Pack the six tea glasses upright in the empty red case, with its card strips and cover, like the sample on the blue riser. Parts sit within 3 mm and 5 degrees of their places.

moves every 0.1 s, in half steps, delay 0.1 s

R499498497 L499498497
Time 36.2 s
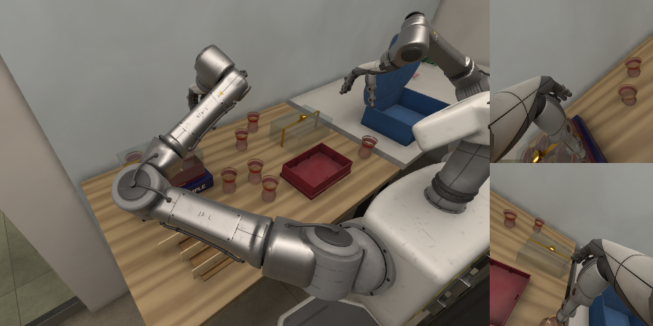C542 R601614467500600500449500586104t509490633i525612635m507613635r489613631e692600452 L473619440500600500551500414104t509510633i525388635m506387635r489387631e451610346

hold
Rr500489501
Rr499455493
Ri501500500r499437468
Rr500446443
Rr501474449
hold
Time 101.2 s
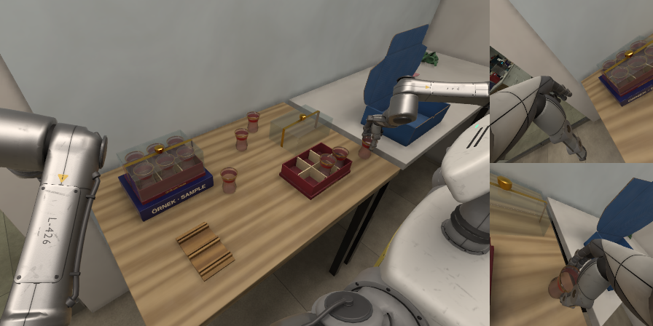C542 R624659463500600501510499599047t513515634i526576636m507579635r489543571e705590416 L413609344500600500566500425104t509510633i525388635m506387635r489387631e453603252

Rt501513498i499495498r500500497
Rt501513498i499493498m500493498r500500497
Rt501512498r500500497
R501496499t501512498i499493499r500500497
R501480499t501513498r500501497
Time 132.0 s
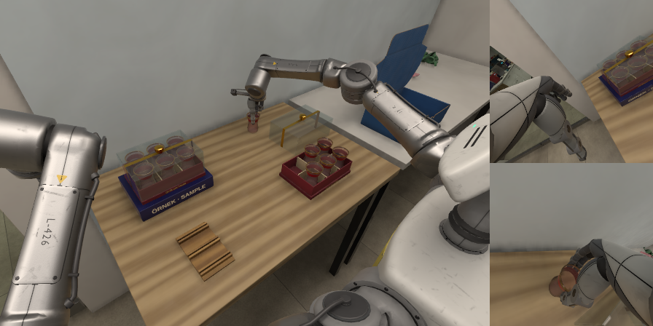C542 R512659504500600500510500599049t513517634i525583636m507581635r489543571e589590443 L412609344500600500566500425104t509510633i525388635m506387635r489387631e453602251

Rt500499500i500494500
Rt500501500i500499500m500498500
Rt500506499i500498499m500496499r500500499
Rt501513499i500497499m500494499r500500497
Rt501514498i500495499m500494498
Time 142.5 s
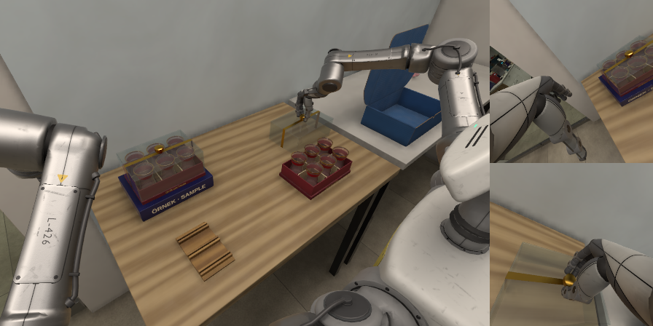C542 R563650495500600500469500595024t515527634i526566636m507567636r489543572e652574445 L413609344500600500566500425104t509510633i525388635m506387635r489387631e453602252

Rt501505499i499497499m499496499
Rt501514497i498495497m499493498r500500497
Rt501515497
Rt501515497i499494498m500494498r500500497
Rt501515497i499493498m500493498r500500497
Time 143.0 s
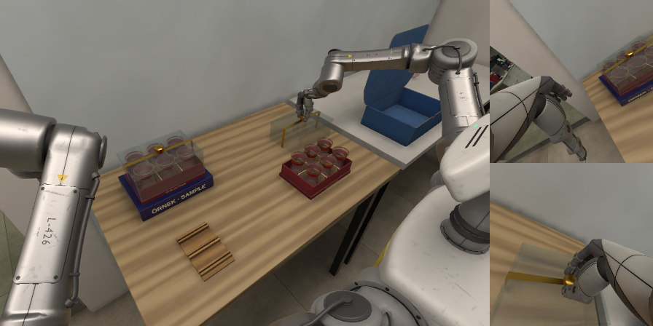C542 R563650494500600500469500595021t515528634i525564635m506567635r489543569e652574445 L413609344500600500566500425104t509510633i525388635m506387635r489387631e453602252

R501494499t501515496m500493497r500500497
R501476499t501516496i499492497m500492497r500500497
R501454499t501516496r500501497
R501428499t501516496r500501497
R501408496t501517495i498492497m499491496r500501497
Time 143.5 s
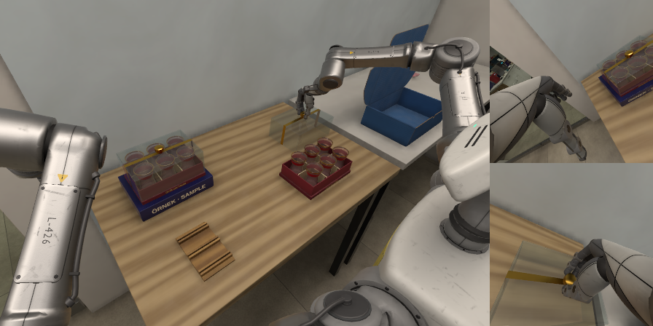C542 R563646495500600500469500595020t515529634i526564635m507567635r489544565e653573444 L413609344500600500566500425104t509510633i525388635m506387635r489387631e453602252

R503400483t501519495i498491497m499490496r500501497
R507404465t501520494e508468480
R509420439500502500500t501520494r500501498
R510438418t501520495i498490497r500502499
R511458405t501520494
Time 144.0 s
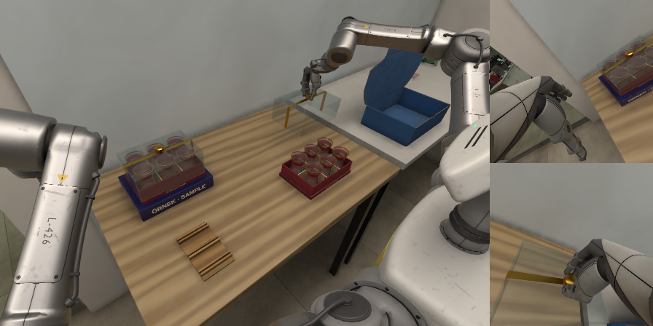C542 R564622487499600500470500595020t515529634i526564635m507567635r489545561e657566439 L413609344500600500566500425104t509510633i525388635m506387635r489387631e453603252

R511474399499502499500t501519494m500489495
R511482397t501520494
R511484394499502499500t501520494e507478484
R511484394t501520494e503474483
R513488395497502500500t501520494
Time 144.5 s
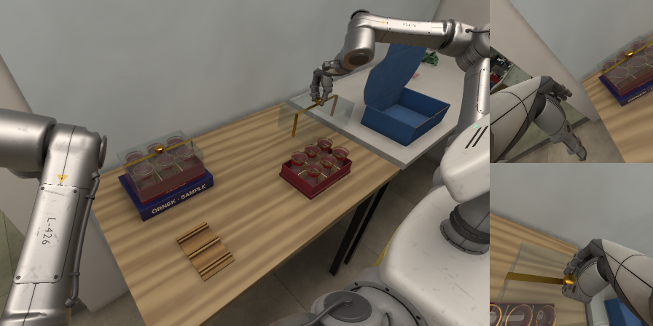C542 R567614460499600500471499596020t515529634i526563636m507567635r489547560e663561434 L413609344500600500566500425104t509510633i525388635m506387635r489387631e453602252

R511510402t501520494
R510532415499502499500t501520494
R506546445t501520494
R502548475t501520494
R503530491t501520494
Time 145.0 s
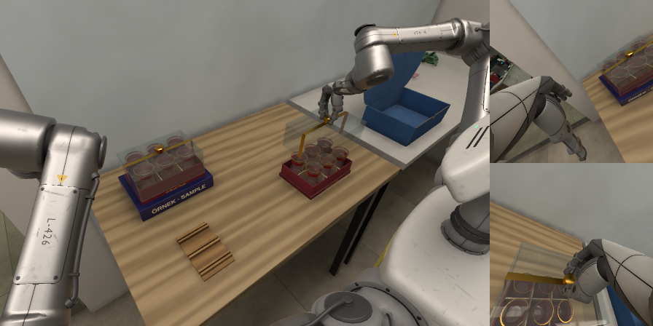C542 R569618437499600500473499596020t515529634i526563636m507567635r489547560e661557432 L413609344500600500566500425104t509510633i525388635m506387635r489387631e453603252

Rt501520494
Rt501520494
Rt501520494
R503502500t501520494
R503514500t501520494
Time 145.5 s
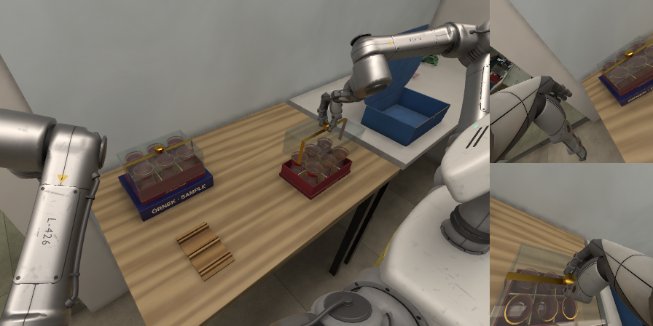C542 R569622436499600500473500596020t515529634i526563636m507567635r489547560e660558433 L413609344500600500566500425104t509510633i525388635m506387635r489387631e453602252

R503528500499502499500t501520494e486498503
R503536500t501520494
R501538499500502500500t501520494
R504534499t501520494
R504528499t501520494
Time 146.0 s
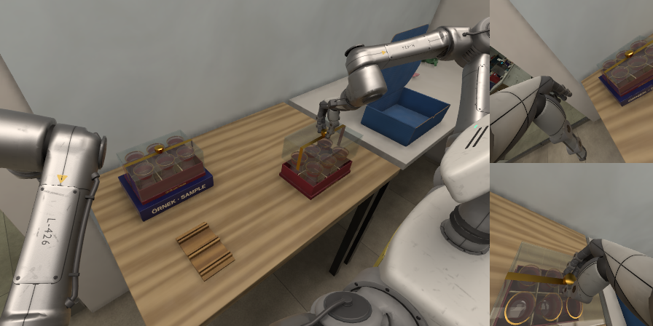C542 R569630436500600499474501597020t515529634i526563636m507567635r489547560e658558434 L412609344500600500566500425104t509510633i525388635m506387635r489387631e453603252

R504522499500500500500t501520494
R503518500t501520494
R501520499t501520494
R501524499t501520494
R503530500t501520494
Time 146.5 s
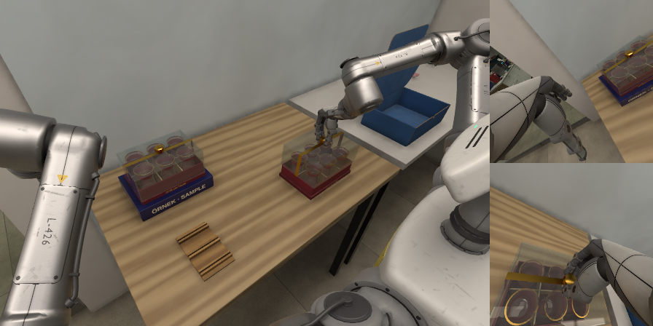C542 R569637436500600499474501597020t515529634i526563636m507567635r489547560e655560436 L413609344500600500566500425104t509510633i525388635m506387635r489387631e453603252

R504534499t501520494
R504532499t501520494
R501526499t501520494e483502506
R501514499t501520494
Rt501520494
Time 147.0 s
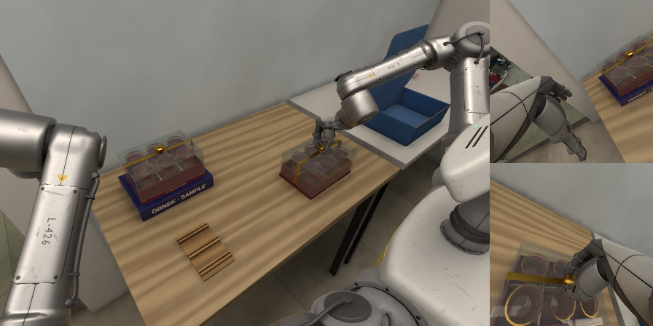C542 R569646436500600499475501597020t515529634i526563636m507567635r489547560e652562438 L413609344500600500566500425104t509510633i525388635m506387635r489387631e453603252

Rt501520494
R503498500t501520494
Rt501520494
Rt501520494
R503498500t501520494
Rt501520494
Rt501520494
Rt501520494
Rt501519494m499489495
Rt501519494
R504500499t500510498i499495499m499494498
Rt500501500i500501500m501500500
Rt500499500m500501500
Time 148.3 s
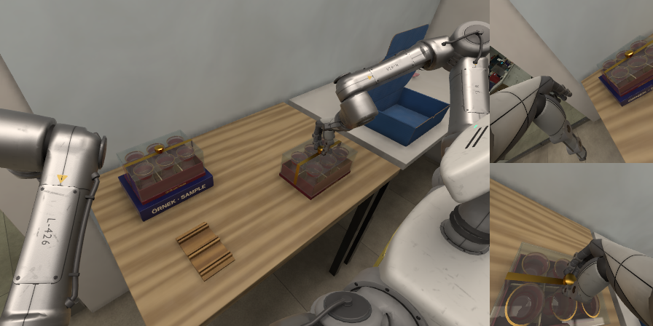C542 R569647436500600499474501597020t515529634i526563636m507566635r489547560e652562438 L412609344500600500566500425104t509510633i525388635m506387635r489387631e453603252

Ri500501500
Ri500501500m500501500
Rt500499500m500501500
R503498500t499496500i500505500m500505500
Rt499492500i499512499m500510500r500498505
Rt499494500i499512499m500508500
Rt500498500i499508500r500499506
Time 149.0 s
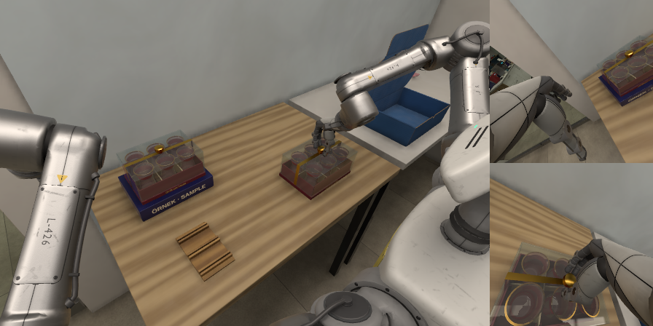C542 R569647436500600499474501597036t514522634i526573635m507575635r489546563e652562438 L413609344500600500566500425104t509510633i525388635m506387635r489387631e453603252

Rt500502500r500499506
Rt501503500r500499505
Rr500498504
Rr500499502
hold
hold
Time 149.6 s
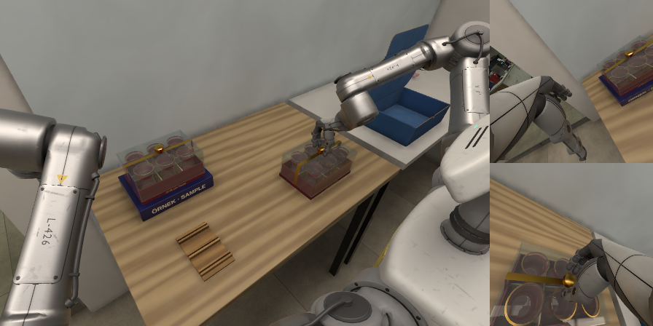C542 R569647436500600499474501597038t514523634i525578636m507578635r489543571e652562438 L413609344500600500566500425104t509510633i525388635m506387635r489387631e453603252

R501480499t499497500i500503500m500504500
R501458499t499493500i500507500m500507500
R503440500t498490500i500510500m500510500
R503430500
R503424500
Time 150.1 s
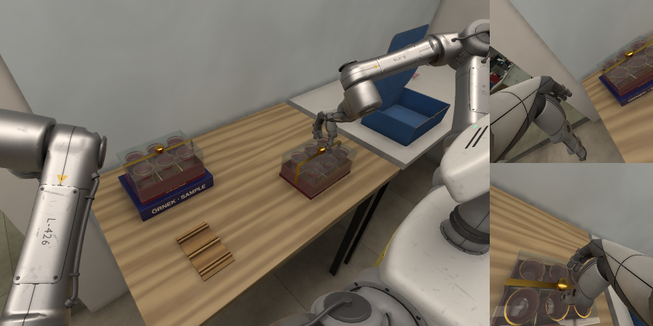C542 R569637436500600499474501597054t513516634i525586636m507586635r489543571e655560436 L413609344500600500566500425104t509510633i525388635m506387635r489387631e453603252

R501424499e515480481
R501434499
R503446497
R503470500
R503490500
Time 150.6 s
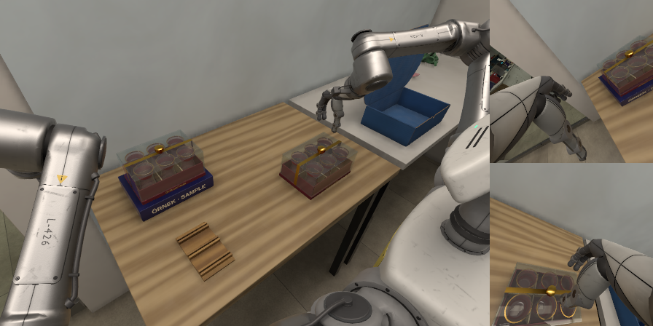C542 R569619436500600499474501597059t512513634i525588636m507588635r489543571e660556432 L413609344500600500566500425104t509510633i525388635m506387635r489387631e453602252

hold
hold
hold
hold
hold
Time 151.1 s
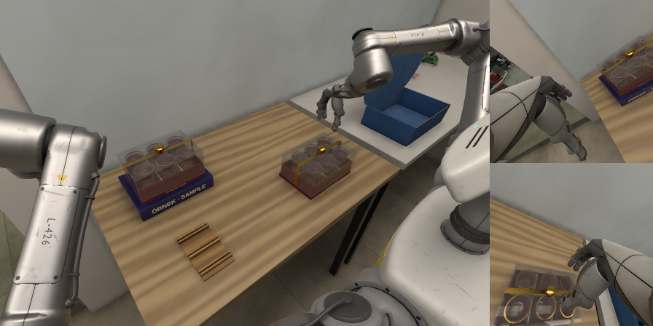C542 R569619436500600499474501597059t512513634i525588636m507588635r489543571e660556432 L413609344500600500566500425104t509510633i525388635m506387635r489387631e453602252

hold
hold
hold
hold
hold
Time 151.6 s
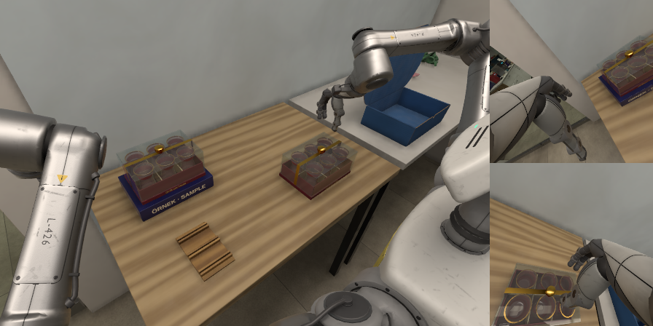C542 R569619436500600499474501597059t512513634i525588636m507588635r489543571e660556432 L413609344500600500566500425104t509510633i525388635m506387635r489387631e453602252

done
